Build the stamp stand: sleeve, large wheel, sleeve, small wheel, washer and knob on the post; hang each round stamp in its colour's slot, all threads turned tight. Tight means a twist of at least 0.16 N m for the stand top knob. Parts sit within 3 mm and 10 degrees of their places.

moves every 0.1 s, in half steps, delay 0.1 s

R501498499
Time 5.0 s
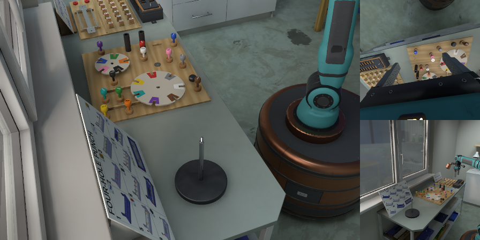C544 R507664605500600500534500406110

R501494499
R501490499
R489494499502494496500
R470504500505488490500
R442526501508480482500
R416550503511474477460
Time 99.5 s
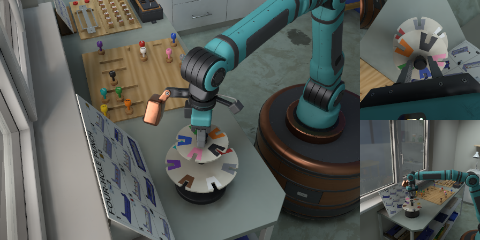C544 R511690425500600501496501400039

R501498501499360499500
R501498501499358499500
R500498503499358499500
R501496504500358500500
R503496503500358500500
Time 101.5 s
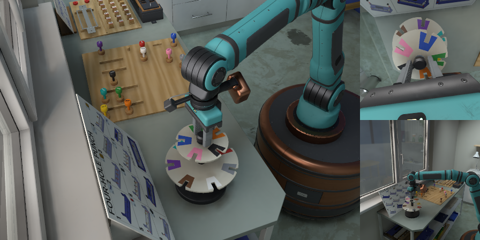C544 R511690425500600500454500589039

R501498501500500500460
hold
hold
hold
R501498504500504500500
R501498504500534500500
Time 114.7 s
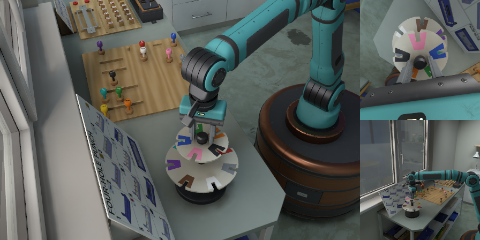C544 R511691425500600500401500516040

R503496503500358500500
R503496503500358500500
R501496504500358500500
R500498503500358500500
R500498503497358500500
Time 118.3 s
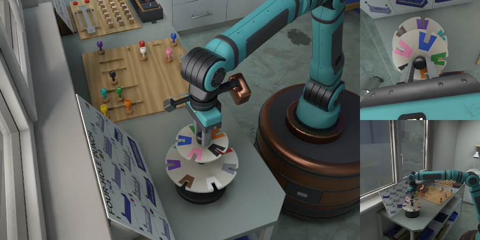C544 R511691425500600500462500593030

R503498503500634500500
R501498504500640500500
R501498504500642500500
R501498504500640500500
R501498504500640500500
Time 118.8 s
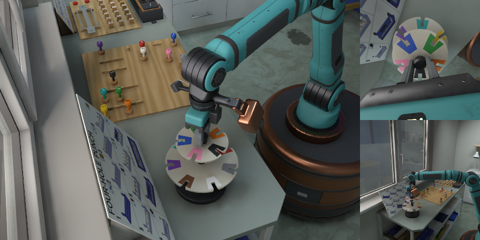C544 R511691425500600499554501584030

R501498504501642499500
R503498503501642499500
R503498503501642499500
R503498503500642500500
R503498503500642500500
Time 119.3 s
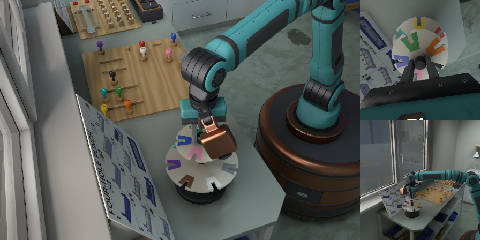C544 R510691425500600500600500497030

R503498503500642500500
R503498503500642500500
R503498503500642500500
R503498503500642500500
R503498503500640500500
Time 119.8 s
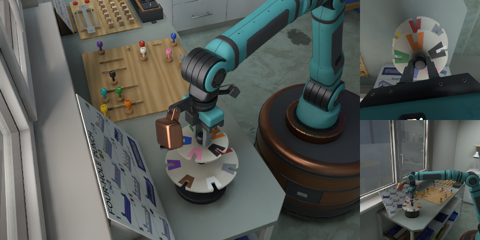C544 R510691425500600500549500413029

R503498503500640500500
R503498503500642500500
R503498503500642500500
R503498503500642500500
R503498503500642500500
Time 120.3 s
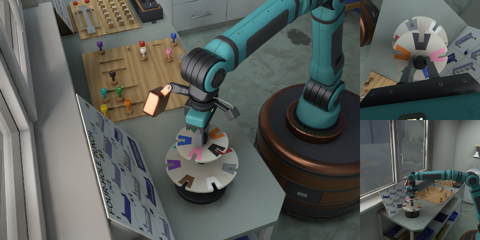C544 R510691425500600500451500413029

R503498503500642500500
R503498503500642500500
R503498503500640500500
R503498503500640500500
R503498503500640500500
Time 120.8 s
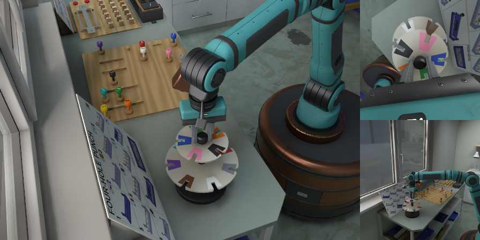C544 R511691425500600500400500497029

R503496503500614500500
R503496503500570500500
hold
hold
hold
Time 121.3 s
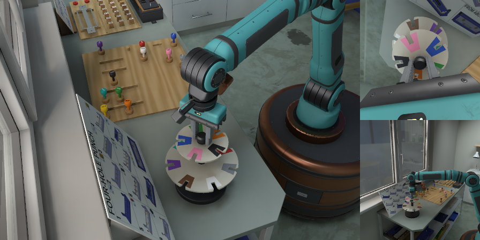C544 R511691425500600500416500555029

hold
R501496501500500500510
hold
hold
hold
R501498504500490500500
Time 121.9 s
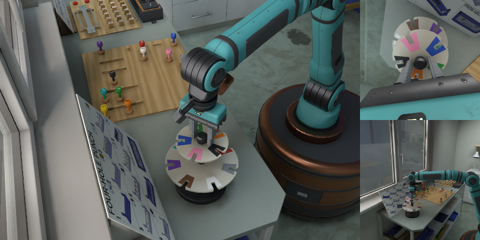C544 R511691425500600500417500555039

R501498504500454500500
R501498504500414500500
R501496501500386500500
R501496501499376501500
R501496501499372501500
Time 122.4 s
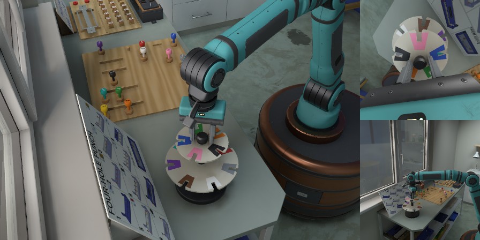C544 R511691425501600500401501510039

R503496503499372501500
R501498501500372500500
R501498501500372500500
R501498501500372500500
R501496504499372501500
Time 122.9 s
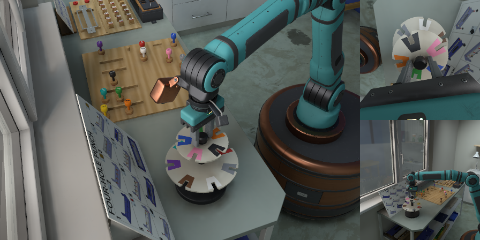C544 R511691425501600501432501426039

R501496504499372501500
R501496504499370501500
R501496501500370500500
R501496501500380500500
R501498501499418499500
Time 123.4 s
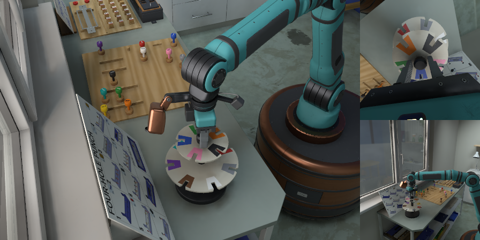C544 R511691425500600501519501402039

hold
R501498504497486500500
hold
hold
R501496501500500500460
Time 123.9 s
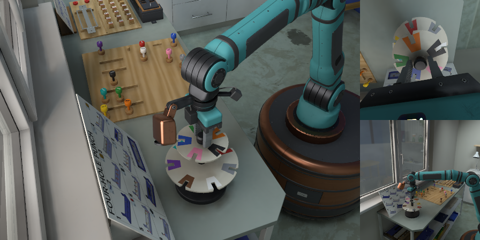C544 R511691425500600500545500411039

hold
hold
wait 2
R500496503500526500500
R500496503500568500500
R500496503500604500500
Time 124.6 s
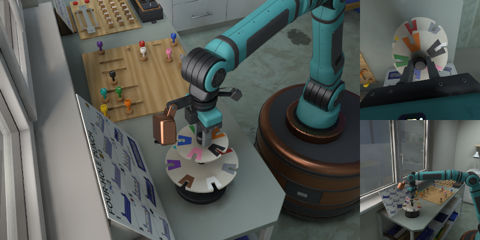C544 R511691425500600500542500409030

R500496503500624500500
R500496503500630500500
R500496503500634500500
R500496503500634500500
R501496504500634500500
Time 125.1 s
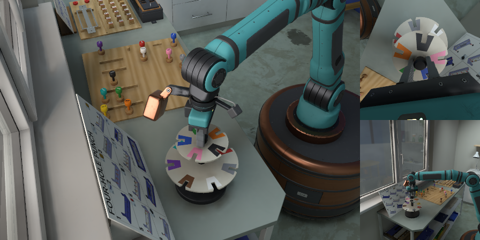C544 R511691425500600500461500408030

R501496504500620500500
R501496504500602500500
R501496504500586500500
R501496504500578500500
R501496504500560500500
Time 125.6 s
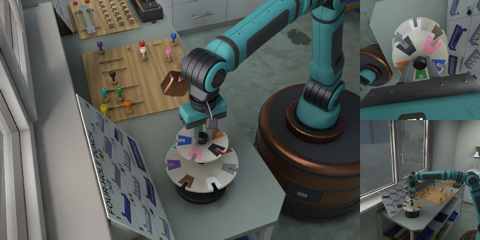C544 R511691425500600500406500465030

hold
R503496506500516500500
hold
hold
hold
